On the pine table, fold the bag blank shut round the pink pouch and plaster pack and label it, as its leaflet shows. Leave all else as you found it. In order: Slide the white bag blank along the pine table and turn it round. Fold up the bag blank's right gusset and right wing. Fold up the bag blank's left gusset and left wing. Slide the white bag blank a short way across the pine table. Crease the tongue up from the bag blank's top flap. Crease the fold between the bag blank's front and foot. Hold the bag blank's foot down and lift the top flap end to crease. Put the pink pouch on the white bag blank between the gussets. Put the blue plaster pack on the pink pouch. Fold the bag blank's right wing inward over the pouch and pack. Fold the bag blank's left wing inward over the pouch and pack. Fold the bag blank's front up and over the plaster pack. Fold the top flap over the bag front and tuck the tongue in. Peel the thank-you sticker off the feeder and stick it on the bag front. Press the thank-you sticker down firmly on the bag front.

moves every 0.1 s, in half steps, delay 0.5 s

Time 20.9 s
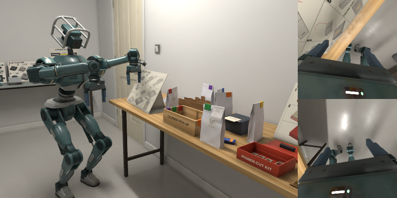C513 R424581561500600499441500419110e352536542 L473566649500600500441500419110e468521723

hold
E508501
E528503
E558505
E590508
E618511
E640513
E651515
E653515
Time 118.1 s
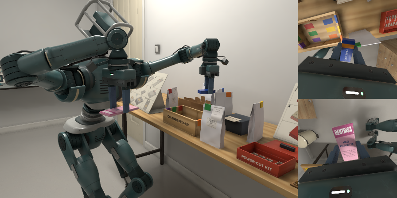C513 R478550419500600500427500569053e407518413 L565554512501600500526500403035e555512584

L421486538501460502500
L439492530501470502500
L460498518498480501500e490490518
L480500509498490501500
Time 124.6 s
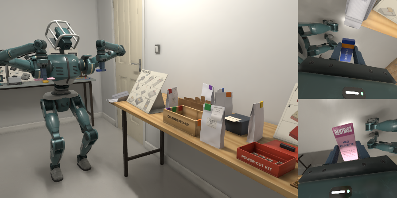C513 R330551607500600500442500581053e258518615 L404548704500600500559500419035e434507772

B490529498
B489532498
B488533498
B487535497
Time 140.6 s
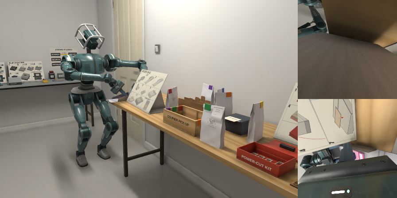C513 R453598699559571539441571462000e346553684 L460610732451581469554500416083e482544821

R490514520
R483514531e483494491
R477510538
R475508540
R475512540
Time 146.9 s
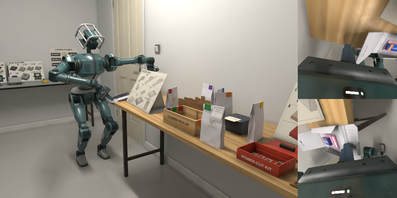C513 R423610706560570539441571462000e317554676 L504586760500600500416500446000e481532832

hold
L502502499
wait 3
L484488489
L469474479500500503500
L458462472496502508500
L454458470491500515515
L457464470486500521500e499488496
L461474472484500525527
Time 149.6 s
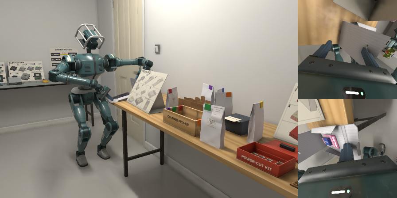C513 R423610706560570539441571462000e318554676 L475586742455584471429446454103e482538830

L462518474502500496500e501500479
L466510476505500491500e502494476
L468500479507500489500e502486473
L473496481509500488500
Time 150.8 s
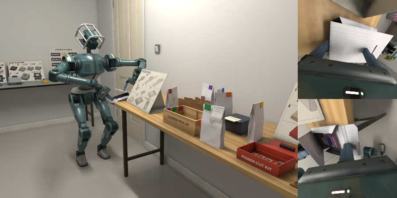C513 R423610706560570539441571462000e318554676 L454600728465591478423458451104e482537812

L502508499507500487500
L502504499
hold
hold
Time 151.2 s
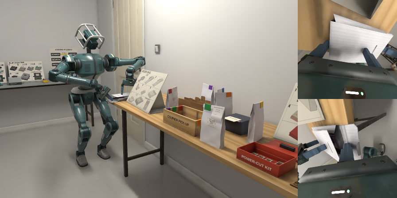C513 R423610706560570539441571462000e318554676 L452605727492600495416490447104e479532798

R500492500
R495474496
R475468484
R453478468
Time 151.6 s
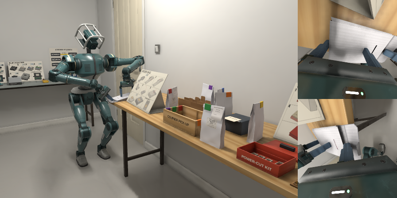C513 R423610706560570539441571462000e318554676 L452606727500600499416500446104e478531795

R440496458
R439512461 L501504502502500499500
R462534477
R489552493
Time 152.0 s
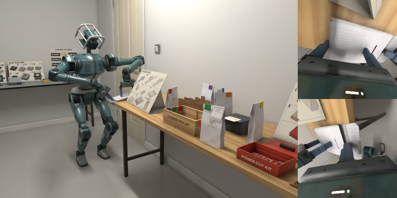C513 R420605705559571538441571462000e315551676 L452606727500600499416499447104e478531795

R504552502
R505540504
R505520504
R503506500
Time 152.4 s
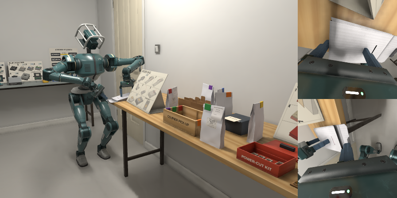C513 R409606698560571538441571462000e303553677 L452606727500600500415500447103e478531795

hold
hold
hold
hold
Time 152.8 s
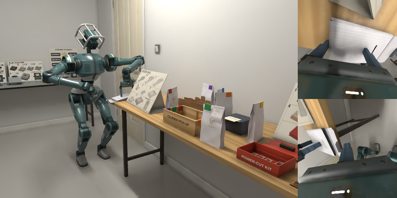C513 R410616698559571539441571462000e305557677 L452606727500600500415500447104e478531795

hold
hold
R498500501
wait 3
R512500506500498500500
R521500514
R523500517e528494496
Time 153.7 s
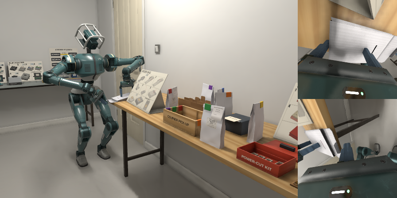C513 R410616698559571539441571462000e305557677 L452606727500600500415500447104e478531795

R518498514
R512488509
R505480504
R505472504
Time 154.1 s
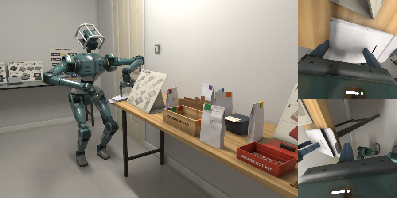C513 R412616700559571539441571461000e307557677 L452606727500600500415500447104e478531795

R508472504
R511474507
R515474509
R516476511
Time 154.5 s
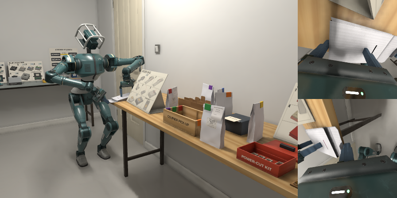C513 R414614702559571539441571461000e310555677 L452606727500600500415500447103e478531795

R516478511
R516482511
R516484511
R515482509
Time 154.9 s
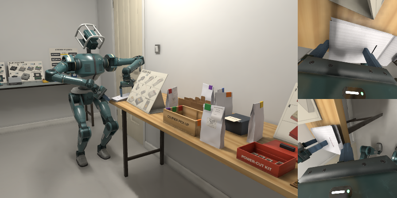C513 R417607703559571539441571461000e311553676 L452606727500600500416500446103e478531795

R509482505
R505484504
R505486504
R505488504
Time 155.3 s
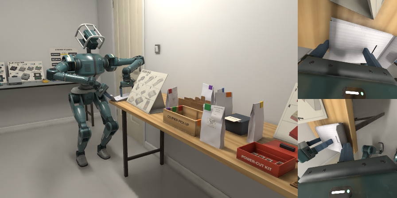C513 R420603706559571539441571461000e314551676 L452606727500600500416500446104e478531795

R504490502
R503494500
hold
R500504500
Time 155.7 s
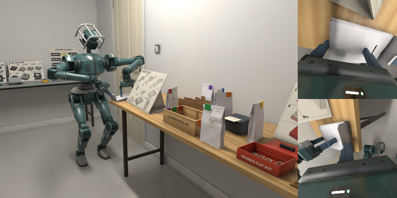C513 R422600707559571539441571461000e316549675 L452606727500600500416500446103e478531795

R500508500
R501510502
R504512502
R505514504
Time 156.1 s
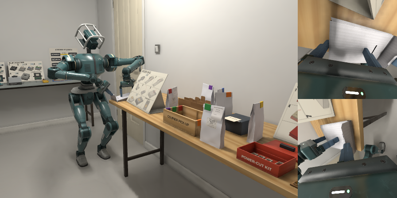C513 R422598707559571539441571461000e316549675 L452606727500600499416500446104e478531795

R506516505
R508516507
R509516508
R513512510
R513510510
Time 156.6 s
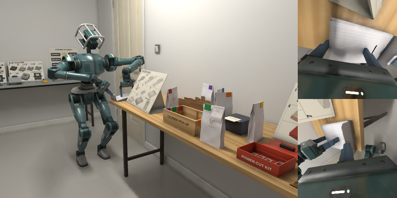C513 R423599707560570539442571461000e317549675 L452606727500600499416500446103e478531795

R508508507
hold
hold
hold
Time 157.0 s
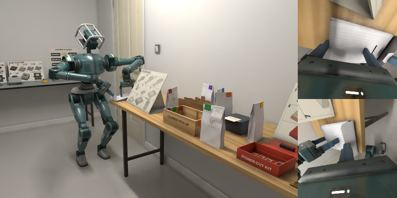C513 R425601709559570539441571461000e320550676 L452606727500600499416500446103e478531795

hold
R507502502500502500500
R511502504500504500500
R514500505
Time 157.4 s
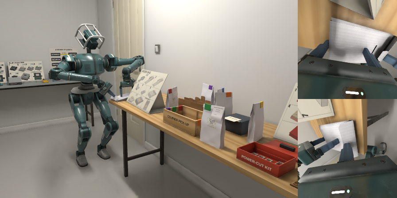C513 R426602710559571539441571461000e321550676 L452606727500600499416500446103e478531795

R512500506
R509504505
R508506504
R506508505e511498501
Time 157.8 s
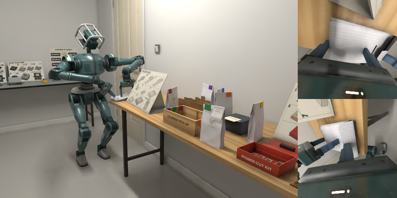C513 R428602710560571538440571462000e322550676 L452606727500600499416500446104e478531795

R505508504e508498501
Re506500501
Le499494498
hold
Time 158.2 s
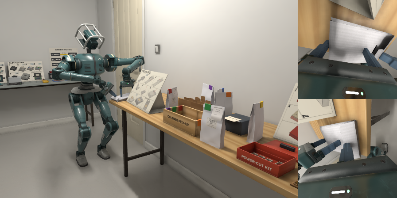C513 R430603711560571538440571462000e324551676 L452606727500600500416500446104e478531795

hold
hold
R498500497
R495498496
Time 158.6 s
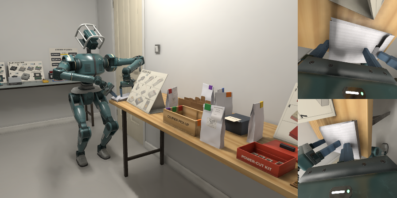C513 R430603712560571538441571462000e325550676 L452606727500600499416500446104e478531795

hold
hold
R500502500
hold
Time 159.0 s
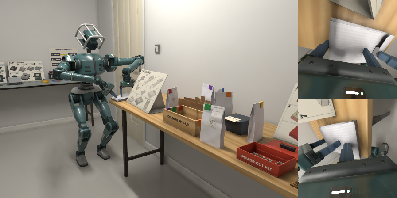C513 R430603712560571538441571462000e325550676 L452606727500600499416500446104e478530795

hold
R501504502
R503508500
R503508500
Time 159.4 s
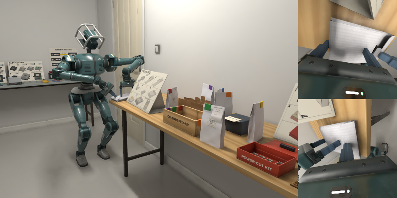C513 R429603711560570538441571462000e324550676 L452606727500600499416500446104e478530795

hold
R503504500
R504504502
R504504502
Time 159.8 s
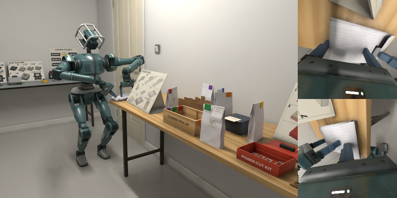C513 R430604711560571538441571462000e325550676 L452606727500600499416500446104e478530795

R504504502
R504506502
R504508502
R504508502
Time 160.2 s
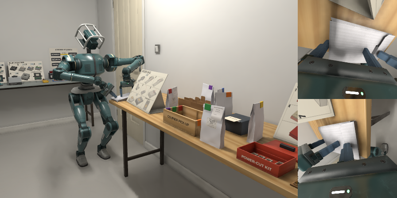C513 R430605712560571538440571462000e325551676 L452606727500600499416500446103e478530795

R503508500
hold
hold
R500490500 L502484503501500502504
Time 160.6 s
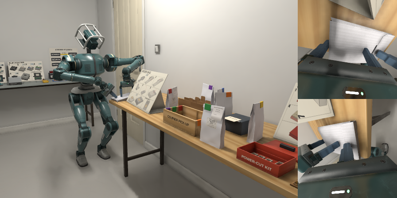C513 R431605712560570538441571462000e326551677 L452606727500600499416500446103e478530795

R494474495 L505460504501498502503
R479462486 L504436505500494500500
R460462475 L499430508502484499500
R443464466 L495440509502462499500
R428468459 L489452511500442500500
R419472457e414482500 L483460513500434500500e498470514
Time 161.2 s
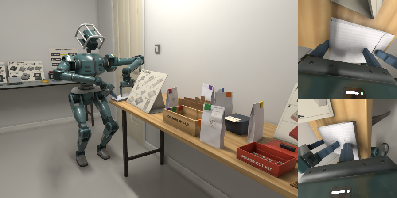C513 R430603712560571538440571462000e325550676 L452602727500600500416499446107e478529796

R414478458 L483462513500432500500
R414480458 L483460513500430500500
R415484459 L484462512500430500500
R413484459 L485462514500432500500
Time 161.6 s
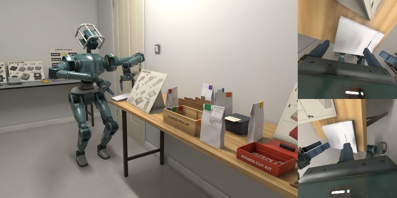C513 R420596706560571538440571462000e311547675 L452590729500600500429500430106e478523799

R413482459 L487464513501432502500e494470512
R413482459 L487464510500430500500
R413482459 L489466509500430500500
R414482460 L492470509500432500500
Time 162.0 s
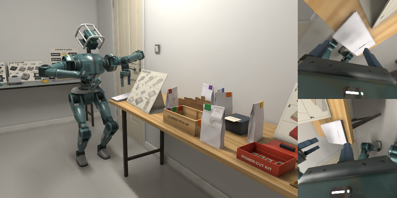C513 R402591697560570538441571462000e292544678 L448581732500600500473500404106e477517801

R413482459 L496470508500430500500
R419484461 L495472506500430500500
R430486465 L495472506500432500500e490474510
R448490475 L493472508500434500500e490472510
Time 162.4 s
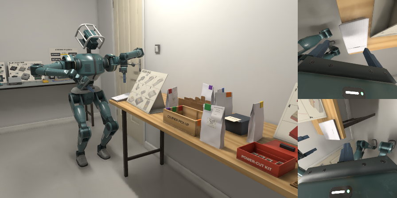C513 R380586687560570538441571462000e274543685 L445572735500600500531500405106e475511803

R465494484 L493470508500432500500e490474510
R483496491 L495472506500430500500
L496476505500432500500
R500500500498500501500 L496478505498432501500
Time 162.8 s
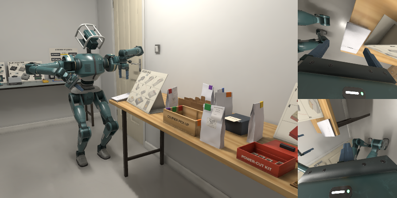C513 R362583679560570538441571462000e263541693 L444566736500600500574500433106e474506805

L498478504500430500500
L497480502500432500500e486476505
L498484501500432500500e485474507
L498484501500432500500
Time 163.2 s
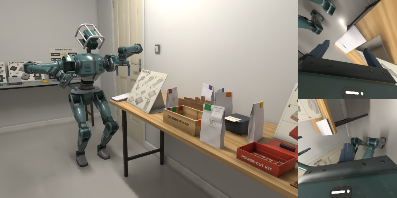C513 R357582676560570538441571462000e261540695 L443560738500600500598500479106e472501807

L498484501500432500500
L498484501500432500500
L498484501500432500500
L498486501500434500500e485478507
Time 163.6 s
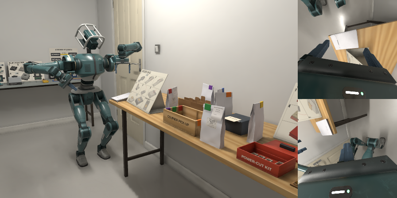C513 R357582676560571538440571462000e261540695 L442556738500600500597500524106e469497808

L498488501500440500500e485478507
L500490503500454500500e489484506
L501492502500470500500e494490505
L500496500
